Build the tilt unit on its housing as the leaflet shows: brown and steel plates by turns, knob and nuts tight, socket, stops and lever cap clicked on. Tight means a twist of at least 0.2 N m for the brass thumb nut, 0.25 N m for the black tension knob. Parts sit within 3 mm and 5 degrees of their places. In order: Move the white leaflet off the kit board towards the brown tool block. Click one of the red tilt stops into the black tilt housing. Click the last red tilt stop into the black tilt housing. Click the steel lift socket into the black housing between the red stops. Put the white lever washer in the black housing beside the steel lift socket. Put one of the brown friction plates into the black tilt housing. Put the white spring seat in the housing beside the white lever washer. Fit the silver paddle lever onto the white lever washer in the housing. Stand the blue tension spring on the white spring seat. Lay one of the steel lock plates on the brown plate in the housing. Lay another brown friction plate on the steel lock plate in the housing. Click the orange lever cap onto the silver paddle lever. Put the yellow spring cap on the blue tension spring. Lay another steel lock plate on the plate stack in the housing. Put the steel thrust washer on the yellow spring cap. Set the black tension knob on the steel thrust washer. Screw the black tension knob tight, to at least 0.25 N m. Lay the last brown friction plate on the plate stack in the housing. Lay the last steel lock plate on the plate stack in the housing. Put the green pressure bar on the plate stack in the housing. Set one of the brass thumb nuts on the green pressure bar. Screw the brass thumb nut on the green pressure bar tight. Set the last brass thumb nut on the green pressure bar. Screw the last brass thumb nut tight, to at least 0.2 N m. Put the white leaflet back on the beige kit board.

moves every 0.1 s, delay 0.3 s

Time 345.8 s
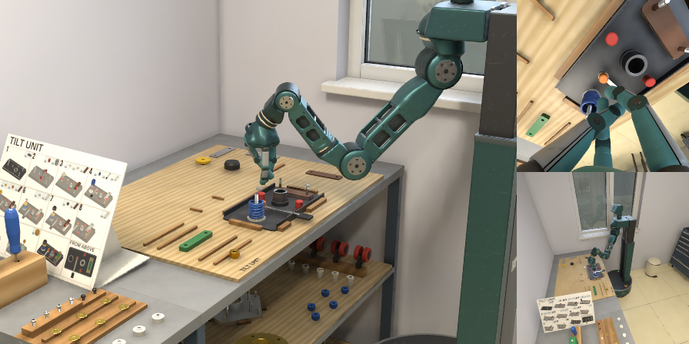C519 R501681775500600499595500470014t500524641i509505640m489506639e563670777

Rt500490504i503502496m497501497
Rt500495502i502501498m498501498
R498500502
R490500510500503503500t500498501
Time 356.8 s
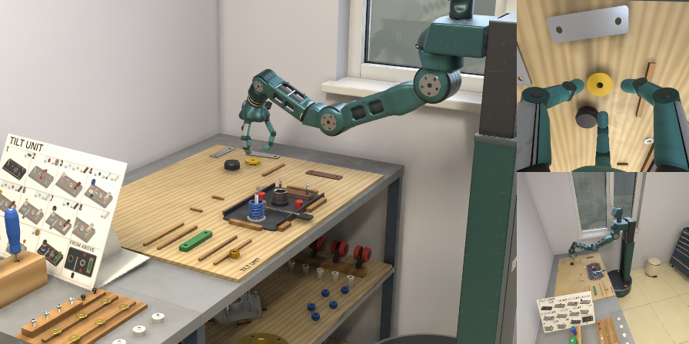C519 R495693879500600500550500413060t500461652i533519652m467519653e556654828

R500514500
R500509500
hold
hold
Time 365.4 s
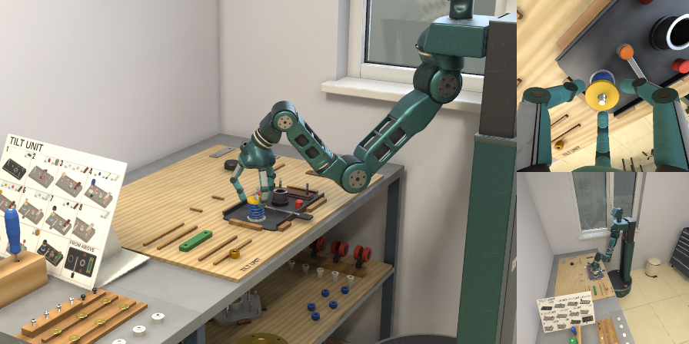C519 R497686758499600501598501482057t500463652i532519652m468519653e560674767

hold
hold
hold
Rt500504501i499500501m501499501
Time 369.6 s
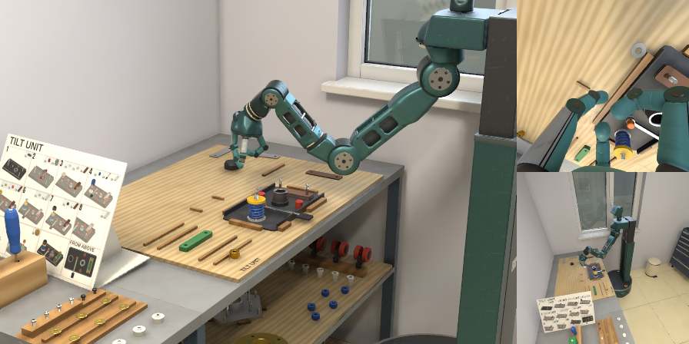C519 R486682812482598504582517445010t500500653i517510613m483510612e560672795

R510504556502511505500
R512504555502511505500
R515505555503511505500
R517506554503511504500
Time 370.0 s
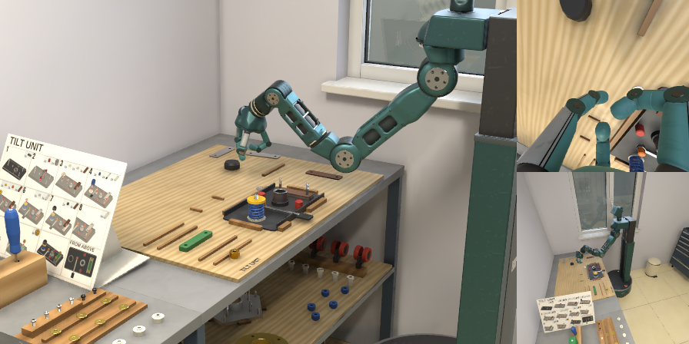C519 R488684836477597509570524433010t500500653i517510613m483510612e564673804

R519506553503511504500
R520506552503511504500
R523506551503510504500
R525507550503510504500
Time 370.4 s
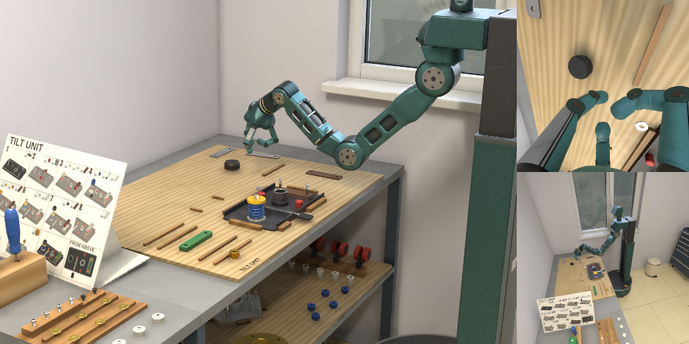C519 R494686859472595516557530424010t500500653i517510613m483510612e569675813

R528509548503510504500
R528511546504510504500
R525515539503509503500
R520517529502507502500
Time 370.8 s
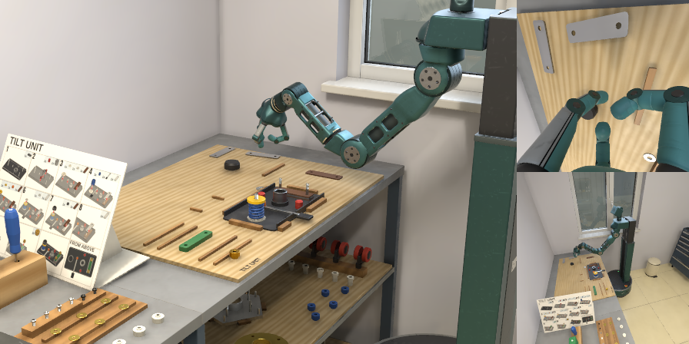C519 R504689881470592524543536417010t500500653i517510613m483510612e575676820

R512512516502504501500
hold
hold
hold
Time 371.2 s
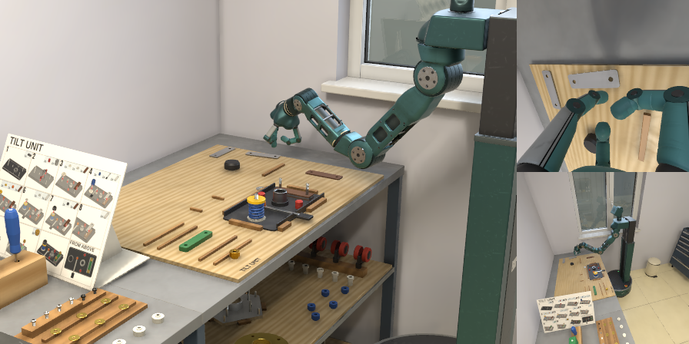C519 R514695896469590531532540414010t500500653i517510613m483510612e581678822

hold
R499510500
R499519500499500500500
R499519500
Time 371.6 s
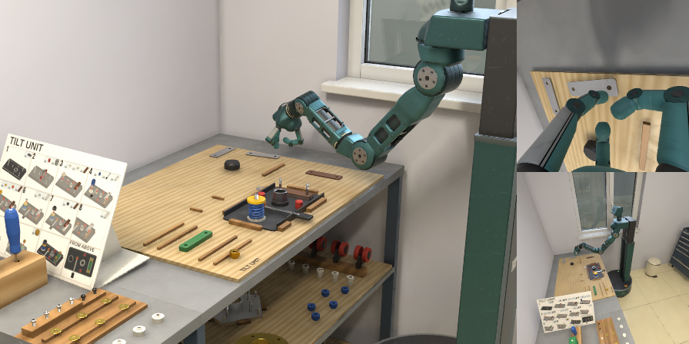C519 R514695896470590532531541414010t500500653i517510613m483510612e581678822

R500513499
R500507496
R499503493500499500500
R499502489500498500500
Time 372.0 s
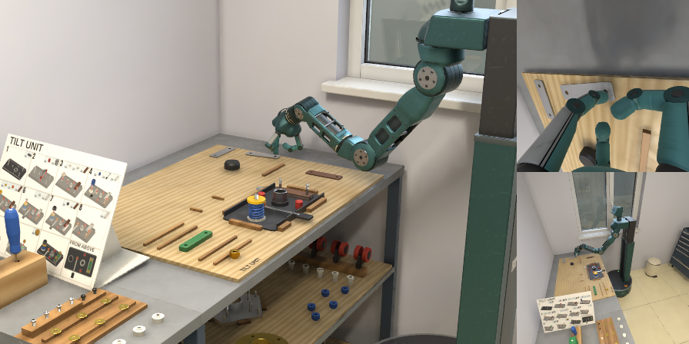C519 R514701897470590531531540414010t500500653i517510613m483510612e582680821

R499502487500498500500
R498502484500498500500
R498502480499497500500t500504498
R498502476499496500500t500504498
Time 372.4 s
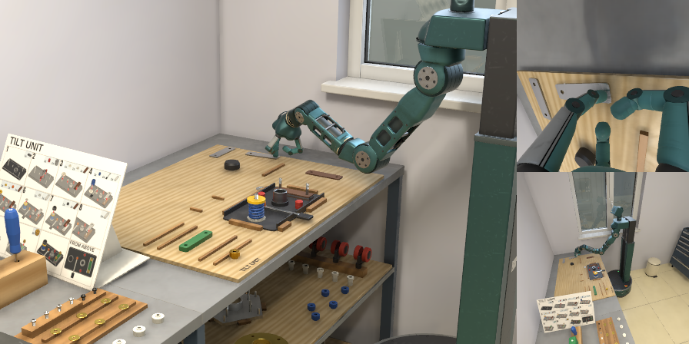C519 R514702894469590531533541415011t500498654i517510613m483510612e583681819

R498502473499495499500t500504498
R498502470499495499500t500505498
R498502472499496500500t500505497
R498503483499497500500t500505497
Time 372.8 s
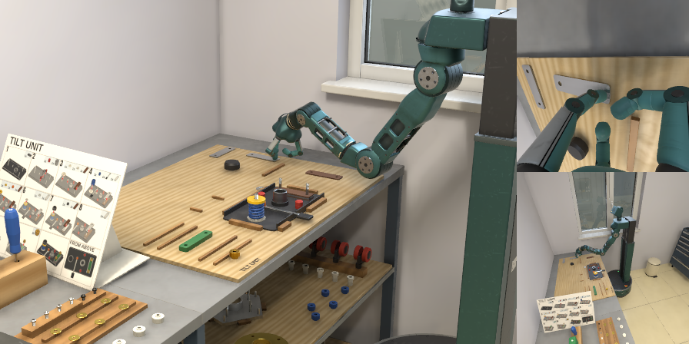C519 R513702884467590530537541417011t500498654i517510613m483510612e585684814

Rt500505497
R500502500
hold
hold
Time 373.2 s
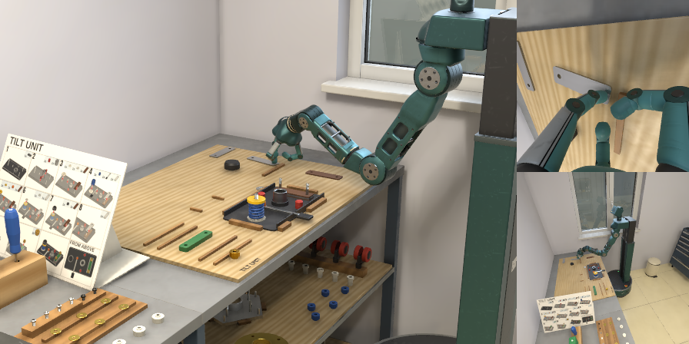C519 R512702877466590528540541418010t500500652i517510613m483510612e587686811

hold
hold
Rt500502499
hold
hold
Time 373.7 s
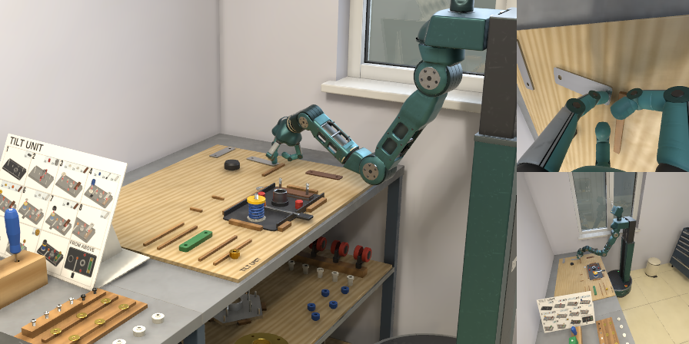C519 R512702877466590528540541418011t500501652i517510613m483510612e586686811

R500496499
R500489499
R500482500
R500481500t500498501
R500487501
hold
R500499500
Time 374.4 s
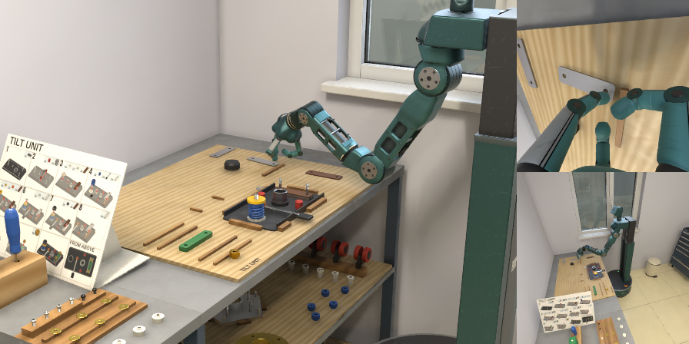C519 R512697877466590528541540418012t500503651i517510613m483510612e585685812

hold
hold
R500500500
Rt500497501i500500502m500500502
Rt500480506i506503517m494503517
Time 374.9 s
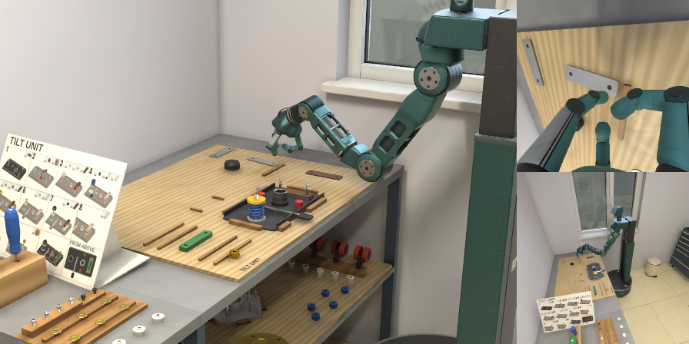C519 R512695877466590528541540418010t500500652i517510613m483510612e584684813

Rt500451509i524514536m475514536
Rt500433502i546526535m454526536
Rt500442495i547527520m453527520
Rt500464491i531518504m469518504
hold
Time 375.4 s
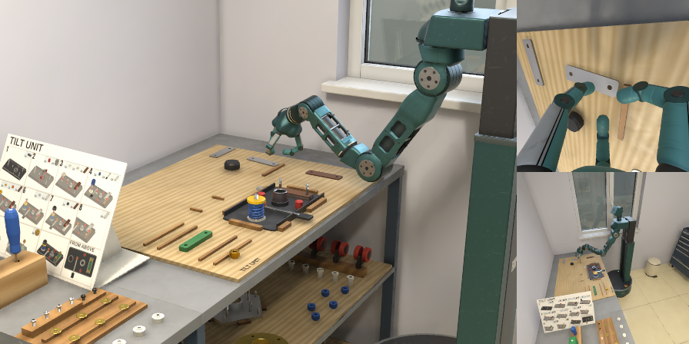C519 R512695877466590527541540418079t500452661i541524649m458524649e584684813

Ri504502499
Rt500498499
R496500503500499498500t500507500i497498500m503498500
R487500511498496494500t500513500i492495500m508495500
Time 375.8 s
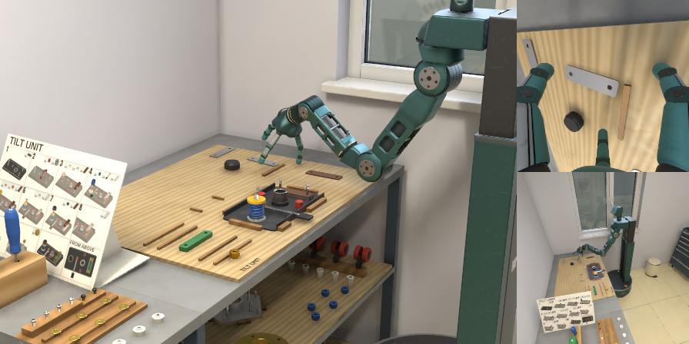C519 R512695877466590527541540418148t500417653i572542653m427542653e584684813

R478499519496494490500t500512500i491495500m509495500
R474500524496493488500t500508499i491495499m509495499
R474500524496493489500t500505500i491495499m509495499
R476499521496493490500t500504500i491495499m509495499
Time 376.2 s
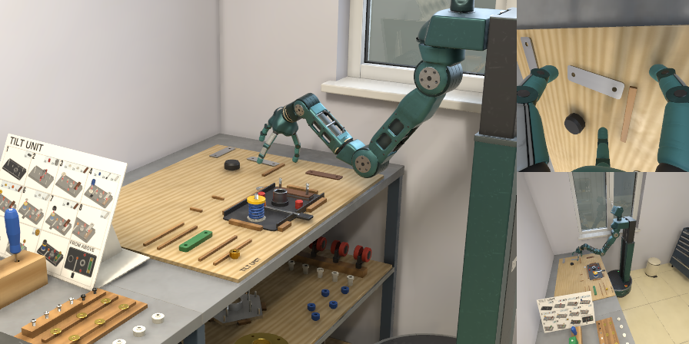C519 R507695881472593523548534419131t500428653i565537653m435537653e578679818

R479499519496494491500t500505500i490494500m510494500
R481500516496495493500t500506500i489494500m511494500
R486500513497496495500t500507500i489494500m511494500
R493500507t500508500i489494500m511494500
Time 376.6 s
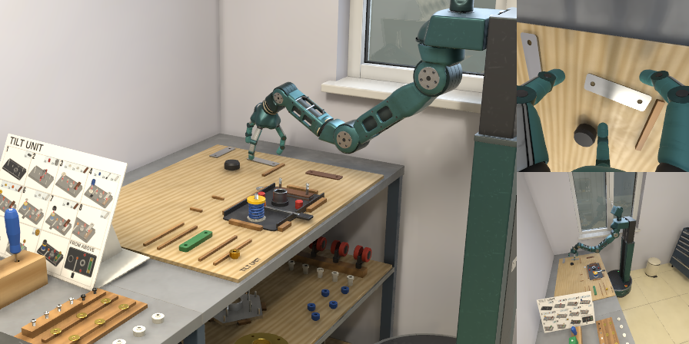C519 R498695890486598515560521423109t500435652i553531652m446531652e566662828

R498500502500499499500t500508500i489494496m511494496
Rt500508500i490494492m510494492
Rt500508500i490494487m510494487
Rt500511497i496497493m504497493
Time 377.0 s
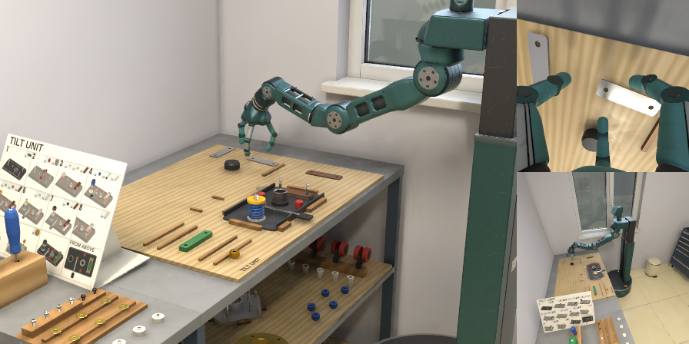C519 R494696893490599512564515424081t500445652i540523651m460523651e562653832

Rt500512492i496498493m504498493
Rt500511489i497498496m503498496
Rt500510488
Rt500510496i493496497m507496497
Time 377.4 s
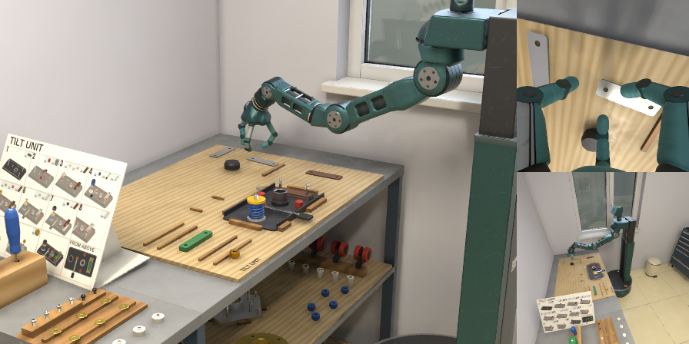C519 R494695893490599512564515425055t500460647i529517639m471517639e561653832

Rt500499501i500500499m500500499
Rt500500498
Rt500500496
R500502500
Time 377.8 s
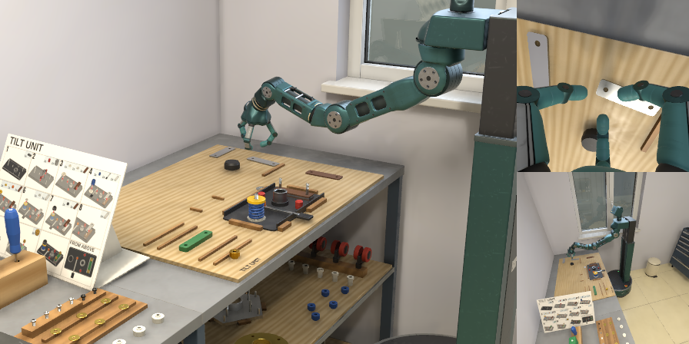C519 R494695893490599512564515425042t500469641i525514636m475514636e562653832

R501510499
R501519499
R501522499
R501520499500500501500
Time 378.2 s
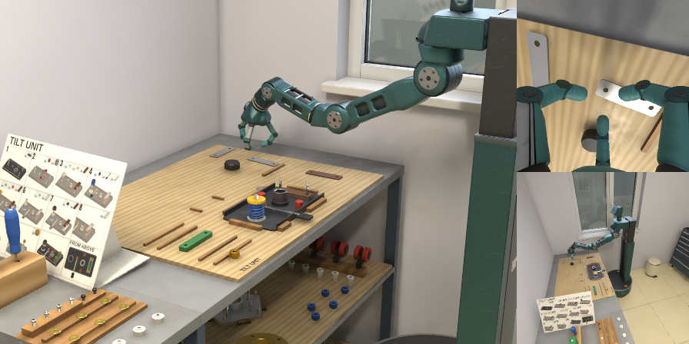C519 R494698893490599512564515424047t500468637i528516636m472516636e562654832

R501515499
R500510500
R500505500
hold
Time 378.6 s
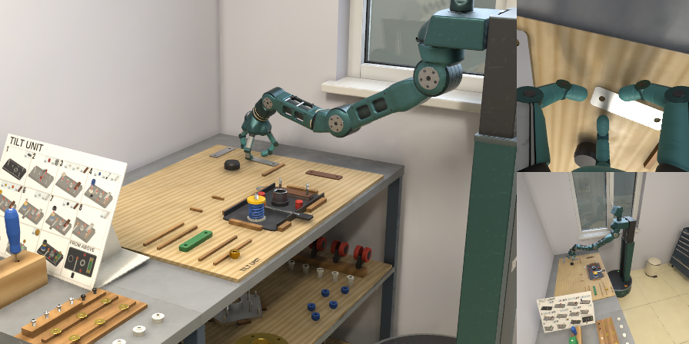C519 R494705892490599512564516424047t500468637i528516636m472516636e563656831

Ri500500501
Rm500500501
Rt500502500i497499501m503498501
Rt500508500i496498501m508496501
Rt500509500i496498500m504498500
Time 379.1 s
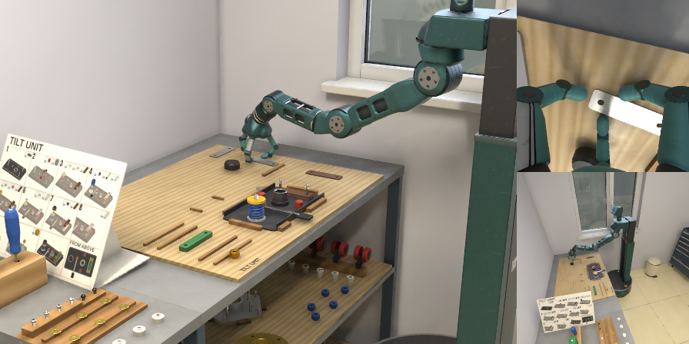C519 R494706892490599512564516424047t500468637i527516636m472516636e563656831

Rt500505500i495497500m505497500
Rt500499500i499500500m501499500
Rt500501498i493496496m507496496
Rt500507494i486492491m515492490
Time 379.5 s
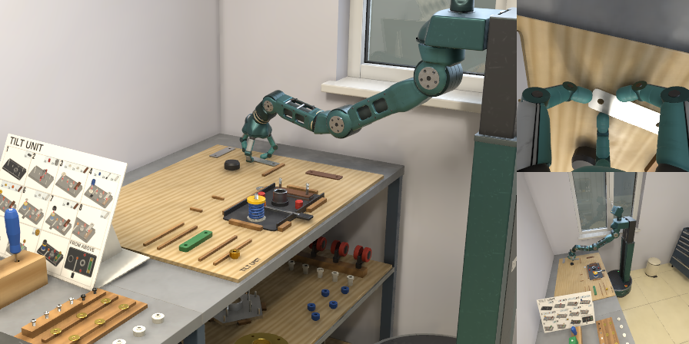C519 R494706892490599512564516424036t500477637i525514637m477514637e563657831

Rt500513491i479488485m521488484
Rt500510494
Rt500504499i480488486m521488485
Rt500499502i481489487m520489486
Rt500497503i482490489m518490488
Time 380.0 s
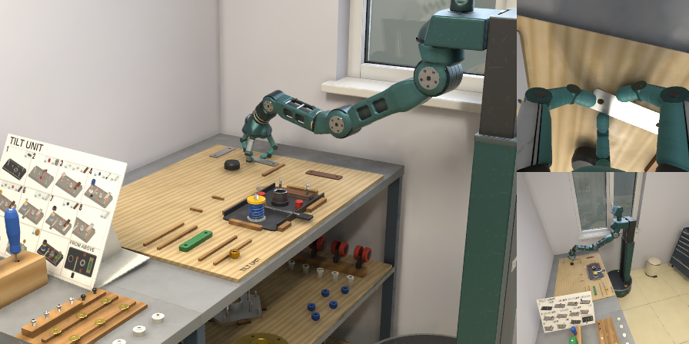C519 R494706892490599512564516425030t500486629i525514637m477513637e563657831

Rt500496502i484491490m516490489
Rt500496502i486492492m515491491
Ri487492492m514492491
Rt500498501i487493493m513492492
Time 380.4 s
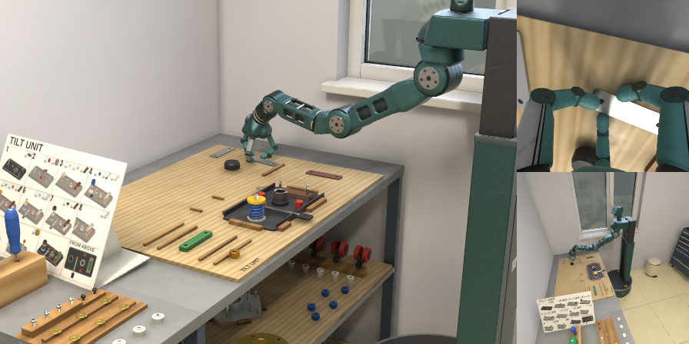C519 R494706892490599512564516425030t500485631i525514637m477513637e563657831

hold
Ri487492492
Rt500501500i486492492m514492491
R499499500t500501499i485492491m515491490
R499491500t500501499
R499481499
R499473497
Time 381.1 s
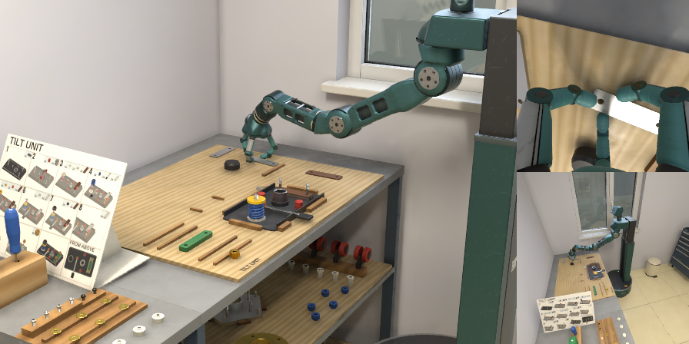C519 R494706892490599512564516424032t500483632i525514637m477513637e563657831

R499471490
R498472473499499499500
R498476457498498498500
R498482448497497497500
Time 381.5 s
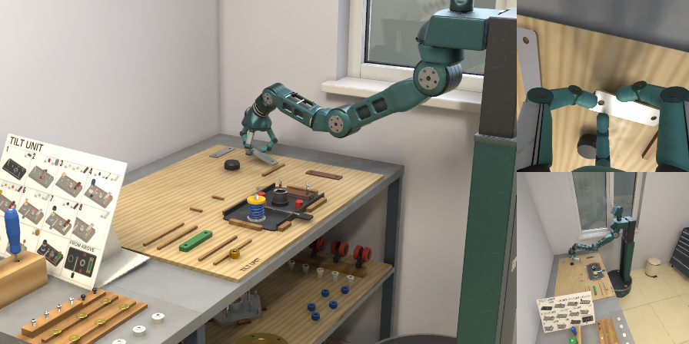C519 R494695889489599512564516425031t500483631i525514637m477513637e562656831

R500486445497497497500
R503490444497498497500
R505493444497498497500
R507495444497497497500
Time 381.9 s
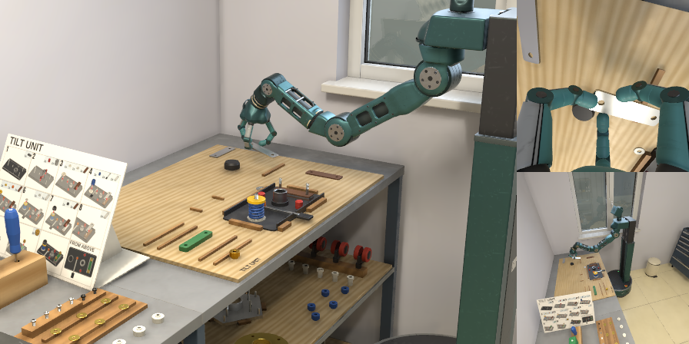C519 R493688870491599509567512427031t500483631i525514637m477513637e561662822

R509496444497497497500
R512497444497497497500
R515498445497497496500
R518499446498497496500
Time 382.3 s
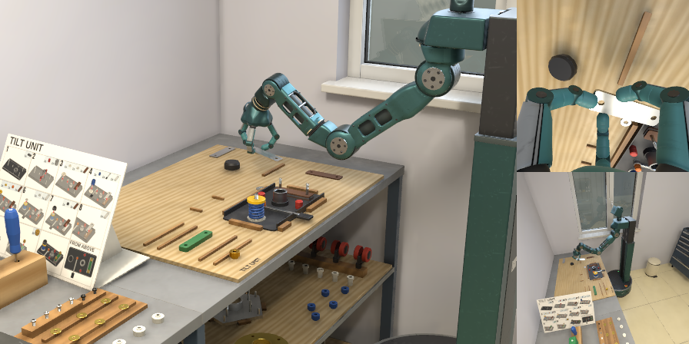C519 R496686847494600505570508429031t500483631i525514637m477513637e561669810

R521501447498497496500
R523503448498497496500
R524505451498497495500
R523509459
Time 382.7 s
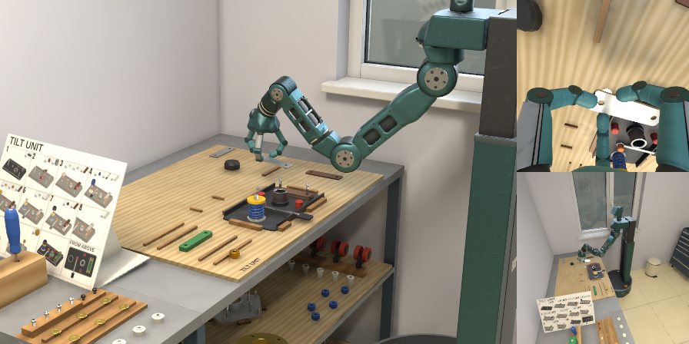C519 R504686824498600503573503432031t500483631i525514637m477513637e564675799

R519511470499499497500
R511508484499499497500
hold
hold
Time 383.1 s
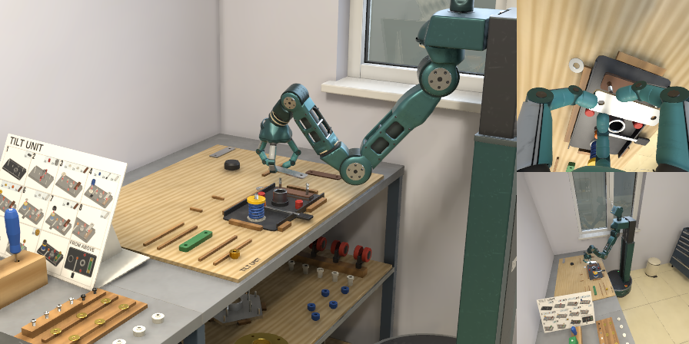C519 R514689806503600502575499434031t500483631i525514637m477513637e569680790

hold
R502505506498497499500
R503511510496495498500
R503511509497497498500
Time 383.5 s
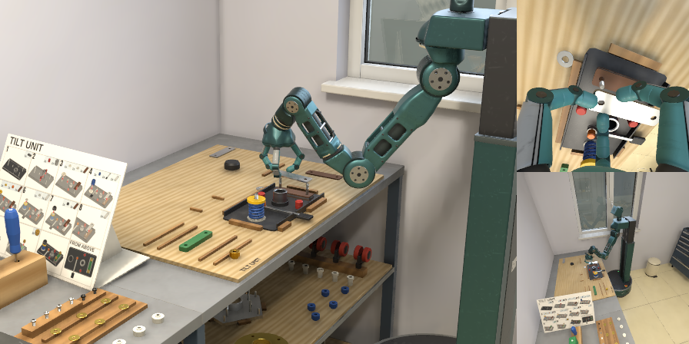C519 R514690806504600501575498434031t500483631i525514637m477513637e570681790

R501508504
R500506500
R500506499
hold
